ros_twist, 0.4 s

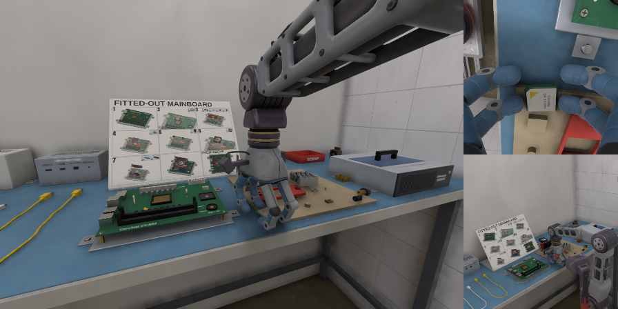R 607 -7 7, 0 -1 -100, 99 17 0, 38, tips 18 -27 130, 18 27 131, -18 27 131, -18 -27 130. Base. Head -19 12. Camera 305 160 214, 92 -32 -22, -32 -95 0

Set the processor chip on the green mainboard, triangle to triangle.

twist: {linear: {x: -0.001, y: 0.000, z: -0.002}, angular: {x: 0.00, y: 0.00, z: 0.00}}
gripper: {position: 0.030}
thumb: {thumb_x: 0.000, thumb_y: 0.013, thumb_z: 0.000}
index: {index_x: 0.000, index_y: -0.012, index_z: 0.000}
middle: {middle_x: 0.000, middle_y: -0.010, middle_z: -0.001}
ring: {ring_x: 0.000, ring_y: 0.009, ring_z: -0.001}
cmd_vel: {linear: {x: 0.000, y: 0.000}, angular: {z: 0.000}}
head: {pan: 0.00, tilt: 0.00}
